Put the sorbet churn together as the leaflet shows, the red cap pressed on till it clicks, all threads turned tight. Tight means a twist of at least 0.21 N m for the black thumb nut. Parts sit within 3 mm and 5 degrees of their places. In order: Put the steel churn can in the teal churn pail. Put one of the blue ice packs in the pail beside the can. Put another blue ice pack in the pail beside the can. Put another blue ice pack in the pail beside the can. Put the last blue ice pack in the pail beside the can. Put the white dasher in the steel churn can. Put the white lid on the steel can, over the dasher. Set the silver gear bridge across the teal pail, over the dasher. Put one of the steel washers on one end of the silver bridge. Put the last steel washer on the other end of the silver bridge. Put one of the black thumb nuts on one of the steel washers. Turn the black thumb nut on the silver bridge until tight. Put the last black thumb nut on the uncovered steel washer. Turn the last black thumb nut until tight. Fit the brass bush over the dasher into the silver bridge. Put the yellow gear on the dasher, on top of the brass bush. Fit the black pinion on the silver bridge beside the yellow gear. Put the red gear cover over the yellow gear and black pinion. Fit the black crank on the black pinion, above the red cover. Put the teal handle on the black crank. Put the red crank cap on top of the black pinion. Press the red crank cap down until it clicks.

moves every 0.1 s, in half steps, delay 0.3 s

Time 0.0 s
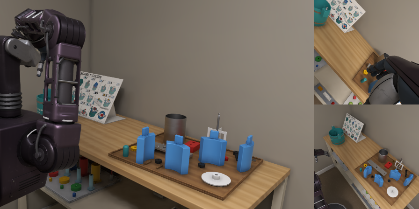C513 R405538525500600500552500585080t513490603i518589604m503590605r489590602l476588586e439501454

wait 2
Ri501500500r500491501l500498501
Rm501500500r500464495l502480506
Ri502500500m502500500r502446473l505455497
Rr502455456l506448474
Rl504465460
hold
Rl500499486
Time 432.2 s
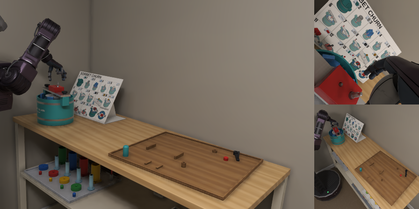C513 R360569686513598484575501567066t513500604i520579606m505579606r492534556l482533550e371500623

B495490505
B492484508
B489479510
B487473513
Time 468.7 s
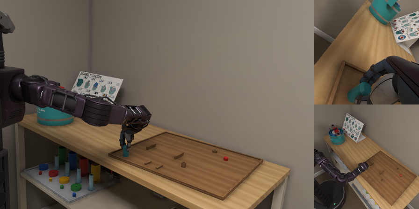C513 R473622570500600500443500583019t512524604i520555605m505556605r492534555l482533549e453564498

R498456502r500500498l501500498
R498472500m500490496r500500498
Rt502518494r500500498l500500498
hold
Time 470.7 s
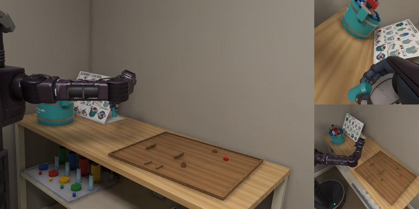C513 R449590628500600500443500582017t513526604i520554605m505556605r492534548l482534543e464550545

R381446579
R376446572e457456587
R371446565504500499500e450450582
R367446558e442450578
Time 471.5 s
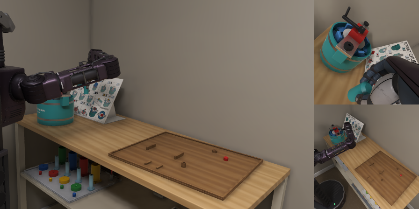C513 R402569658501600501443500582017t513526604i520554605m505556605r492534548l482534543e447533581

R354452527507500497500
R355450525507500497500
R357452523507500495500
R368460521507500497500e391468536
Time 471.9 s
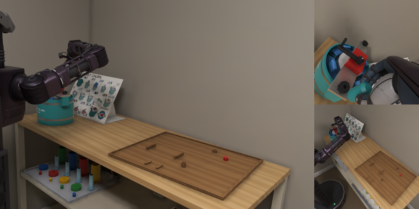C513 R375560665503600504444498582017t513526604i520554605m505556605r492534548l482534543e429523593

R399490515506500499500
R439518509504500499500
R475524501
R492512498
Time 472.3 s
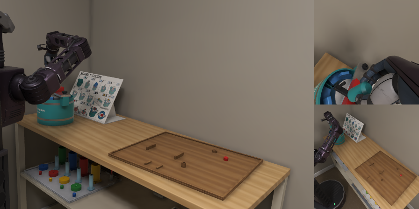C513 R350553670505600508443496582017t513526604i520554605m505556605r492534548l482534543e409518601

hold
hold
hold
hold
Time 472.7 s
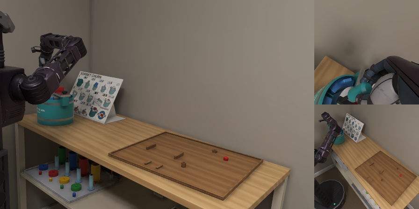C513 R347556670505599509443496582017t513526604i520554605m505556605r492534548l482534543e407518602

hold
R498498498
R499498496
hold
Rt500519493m500489495r500501499l500501500
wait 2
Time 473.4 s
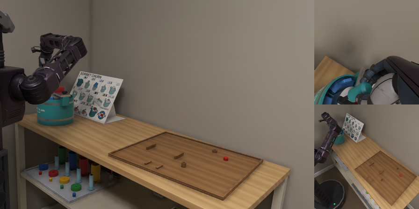C513 R347556670505599509443496582017t513526604i520554605m505556605r492534548l482534543e408518602

R498506500
R498514498500500498500
R498518498
R498516500
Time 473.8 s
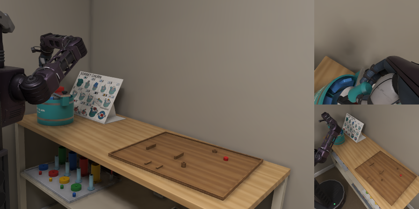C513 R347556670505599509443496582017t512525604i520554605m505556605r492535547l482535543e408518602

R498512500
R498508498
R498504498
hold
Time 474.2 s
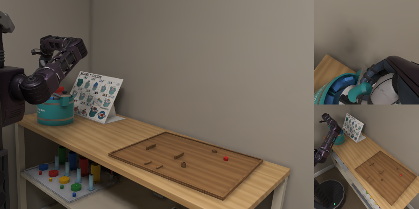C513 R347560670506599509443496582017t511525604i520554605m505556605r492535547l482535543e408520603

Rt502520493r499501500
hold
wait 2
R498500500
R498506500
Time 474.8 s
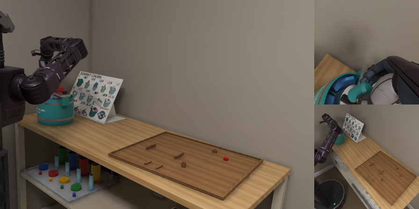C513 R347560670506599509443496582017t512525604i520554605m505556605r491536547l481535543e408520603

R500514500
R500522498
R500528498
R500526498
R500520500
R498512500
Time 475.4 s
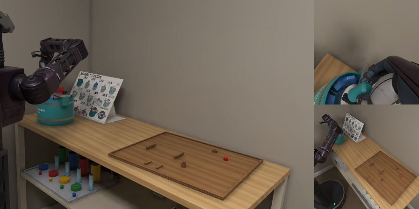C513 R347563670506599509443496582017t512525604i520554605m505556605r491536547l481535543e409521603

hold
R498502498
Rt503520493
hold
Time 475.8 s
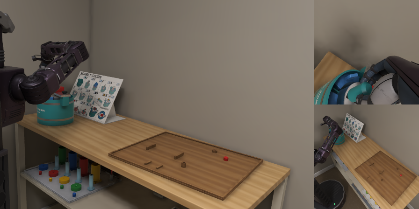C513 R348567670506599509443496582017t512525604i520554605m505556605r491536547l481535543e409523604

hold
Rt501510497i499495499m500494498
Rt499500500i500499500m500500501
Rt499498500i500502500m500502500
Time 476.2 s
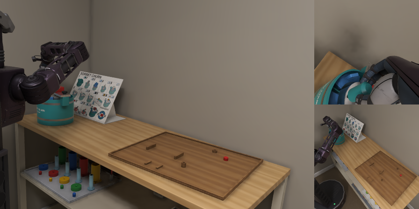C513 R348567670506599509443496582017t512525604i520554605m505556605r491536547l481535543e410523604

Rt499496500i500504500m500504500
Rt500491500i500509500m500509500r500500501l500500501
Rt500491500i500509500m500508500r500499504l501497503
Rt501494500i500505500m500504500r500499503l500499503
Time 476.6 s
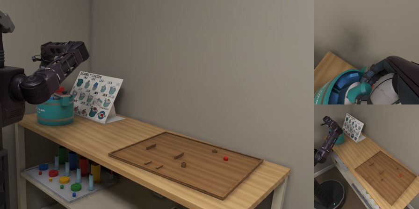C513 R348567670506599509443496582021t512523605i520556605m505557605r491536547l481535543e410523604

Rt501498500r500499505l501498504
Rl500499503
Rm501499500r500501503l501499503
R496486499r500500502
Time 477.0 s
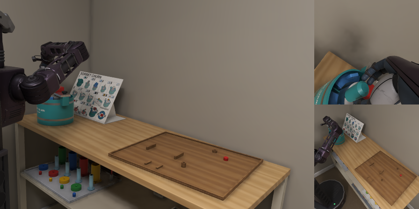C513 R348567670506599509443496582037t512515605i520564605m505565605r491535550l482534546e410523604

R496464497e493482495
R496446497l500500501e489476492
R498442498r500499501e489476492
R498454498
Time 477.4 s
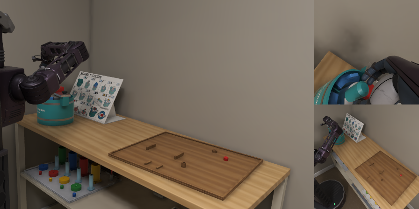C513 R348566671506599509443496582036t513515605i520564605m506564605r491535554l482533549e409522603

R498474498
hold
hold
hold
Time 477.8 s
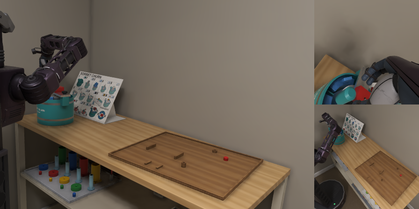C513 R348556670506599509443496582036t513515605i520564605m506564605r491534555l482533550e408518602

B500498499
B499492496
B497483492
R503498496500500502500 B495473488
B493464484
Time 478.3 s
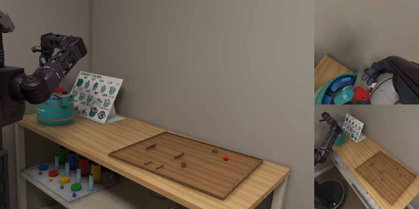C513 R348556670506599509444496582036t513515605i520564605m506564605r491534555l482533550e409518601

B492457481
R503498496500500500500 B491451477
B490445475
B489441473
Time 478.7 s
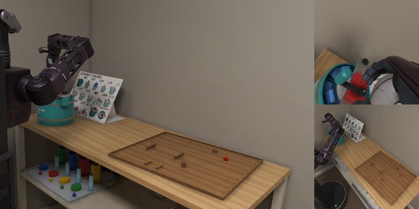C513 R365556665506599508447496585036t513515605i520564605m506564605r491534555l482533550e425518592

B488437471
B487434469
B487434469
B488435470
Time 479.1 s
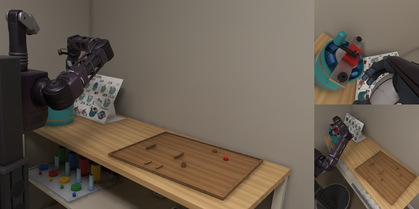C513 R397556652507599508453497588036t513515605i520564605m506564605r491534555l482533550e453518575

B488437471
B489440472
B489444474
B491450477
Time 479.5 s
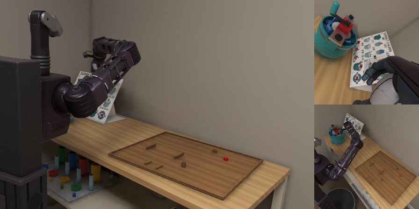C513 R434556634507599507462496592036t513515605i520564605m506564605r491534555l482533550e482518553

B492457480
B494465484
B495473488
B497481492
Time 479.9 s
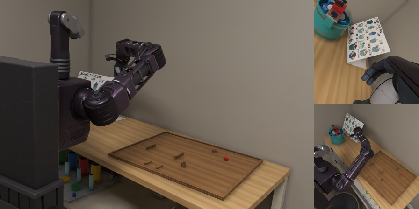C513 R462556617508599507469496595036t513515605i520564605m506564605r491534555l482533550e503518533

B498491496
hold
hold
hold
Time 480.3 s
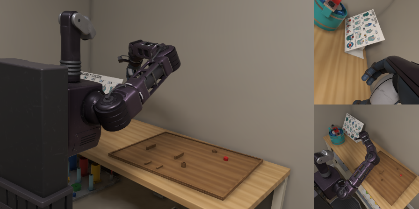C513 R475556609508599506472496596036t513515605i520564605m506564605r491534555l482533550e510518526

hold
hold
hold
R496500499
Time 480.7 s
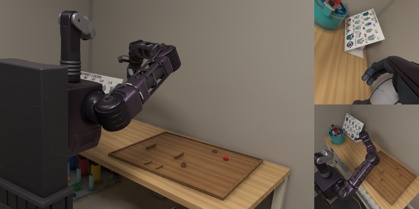C513 R474556609508599506472496596036t513515605i520564605m506564605r491534555l482533550e510518526

hold
hold
R520512492500508500500t500502500i500498500m500499500
R546526484500516502500t500505499m500498499
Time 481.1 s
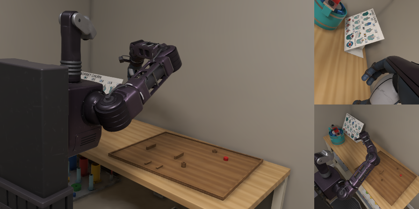C513 R474556609508599506472496596036t513515605i520564605m506564605r491534555l482533550e510518525

R580544475502524502500t500501500i501500500m500499500
R600554468501530504500i501500500
R613562465501536504500t500499500i500500501e561514449
R619566464499538504500i500499500e555516449
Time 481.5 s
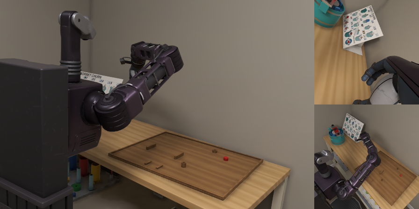C513 R480559607508600506478496598032t513517604i520562605m506562605r491534555l482533550e516519522

R619568462499538504500e550520451
R619568462499538504500
R619566464500540502500
R619566464500540502500
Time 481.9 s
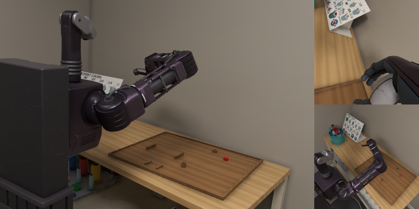C513 R503571600506600505502495600033t513517604i520562606m506562605r491534555l482533550e527523512

R619566464500538502500e535536464
R619568462500538502500e531536467
R619566464500538502500e525536474
R619566464500538502500e522540480
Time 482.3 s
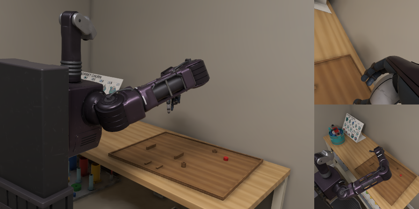C513 R527585593504600503528496596033t513517604i520562605m506562605r491534555l482533550e536530504

R619566464500538502500
R619566462500540502500e519556483
R619566464500540502500e515562495
R619566464498538502500e507558503
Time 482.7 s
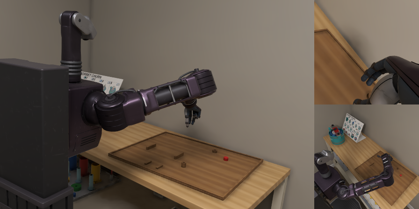C513 R551598586503600502552497585033t513517604i520562605m506562605r491534555l482533550e540538500

R615564465498536502500e501554516
R606560467498534500500e495552526
R578552476500526500500
R547542487500516498500
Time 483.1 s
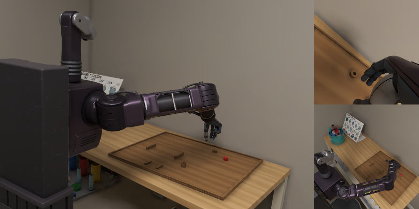C513 R574612579501600500572499569033t513517604i520562605m506562605r491534555l482533550e542549500

R522524494500508498500
R504508499
hold
hold
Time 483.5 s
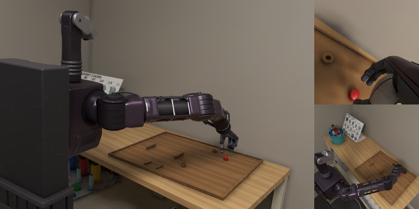C513 R589622575500600499582500557033t513517604i520562605m506562605r491534555l482533550e541557504

hold
hold
hold
R496496501
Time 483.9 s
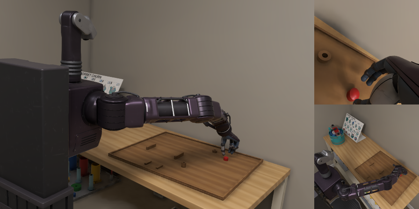C513 R589622575501600500583500556033t513517604i520562605m506562605r491534555l482533550e541557504

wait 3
R496512501
R494526501
R494534501
R496530499
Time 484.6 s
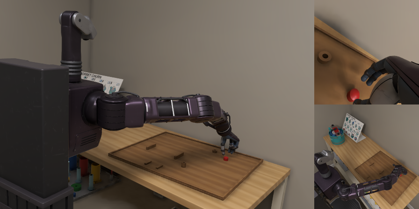C513 R589622575501600500583500556033t513517604i520562605m506562605r491534555l482533550e540557504

R496518499
hold
hold
hold
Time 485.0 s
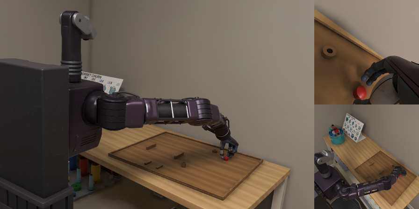C513 R589629575500600500583500556033t513517604i520562605m506562605r491534555l482533550e540561505

Rt500504500i500495500m500495500
hold
R498498500t500504500m500495500
Rt500504500i500495500m500495500
Ri500495500m500495500
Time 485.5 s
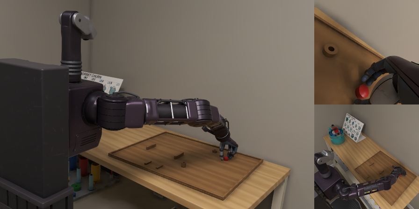C513 R588629575500600500583500556029t513518604i520560605m506560605r491534555l482533550e540561505

Rt500503500i500495500m500495500
Rt500504500i500495500m500495500
Rt500499500i500495500m500499500
Rt500501500i499498500m500499500
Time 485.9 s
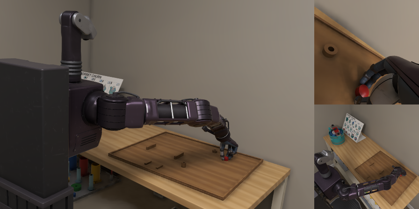C513 R589629575500600500583500556019t513522604i520553605m506554605r491534555l482533550e540561506

Rt500507498i499498499m499496498
Rt501515496i499496498m499493497r500500498l501500498
Rt501513496m499494497
R498486500t501512497i499494498m500494498r500500497
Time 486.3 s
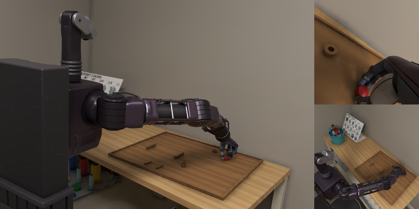C513 R589629575500600500583500556018t513521605i520551606m506553606r491534555l482533550e540561506

R498462500m500493497l501500498
R498432500r500500498
R496404499t501512497r500500498l500500498
R496380499r500500498l500500498e506432481
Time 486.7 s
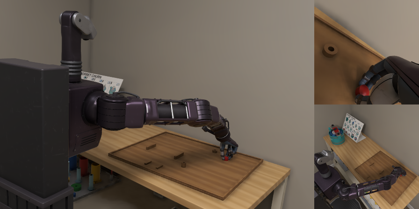C513 R589628575500600500583500556015t513524604i520551605m505552605r491534553l482533548e540560505

R496362499t501513496r500500498e501426482
R498354500t501515496i499493498m500492497r500501498l500501498e496430489
R496356499t501516495r500501498e491438492
R496372499500500502500e487446502
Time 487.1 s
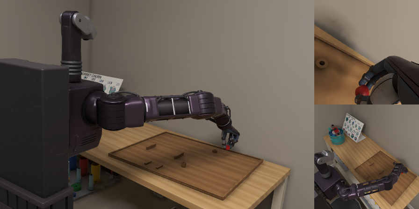C513 R589608575501600500583499556015t513524604i520550605m505552605r491533551l482533546e541548501

R496400499m500491496r500501498l500501499
R498438500
R498470500
hold
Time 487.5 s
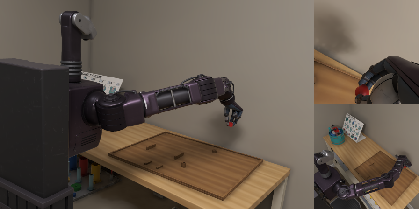C513 R588582575500600500583500556014t513524604i521550605m505552605r492534549l482534544e539537501

R496498499
hold
hold
B500501501
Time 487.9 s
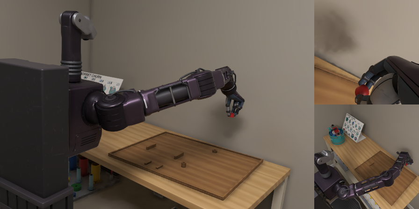C513 R589577575500600500583500556014t513524604i521550605m506552605r492535547l482534543e539536501

B503508510
B507520525
B511534543
B513546556
B515552564
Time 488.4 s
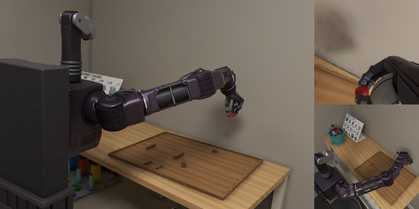C513 R586577579499600500582500558014t513524604i521550605m506552605r492535547l482534543e536536508

B515552565
B514548560
B512540549
B508527533
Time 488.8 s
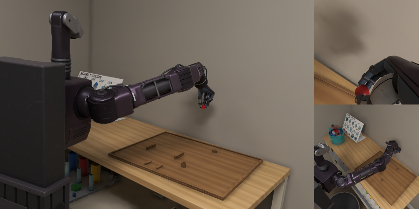C513 R551577621500600499571500571014t513524604i521550605m506552605r492535547l482534543e514535542

B504513517
B505508512
Ri498492497r500501499l500501499 B512515523
B521529540
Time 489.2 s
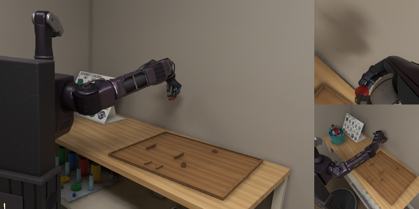C513 R521577647500600499561500579014t513524604i521550605m506552605r492535547l482534543e498535560

B528540555
B532546563
B533548565
B530543559
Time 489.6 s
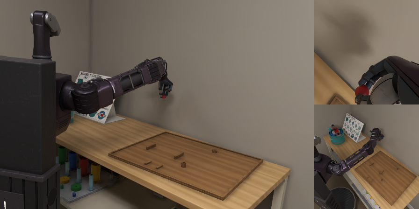C513 R504577663499600500554500584014t513524604i521550605m506552605r492536547l481535542e482535581

B525536550
B517524534
B508511516
hold
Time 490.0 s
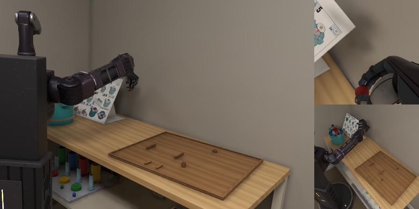C513 R455577698500600499538500593014t513524604i521550605m506552605r492536547l481535542e453535610

hold
hold
hold
hold
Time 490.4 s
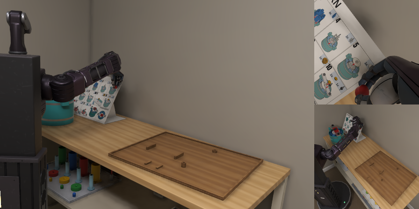C513 R444577703500600500534500594014t513524604i521550605m506552605r492536547l481535542e448535614

hold
hold
hold
hold
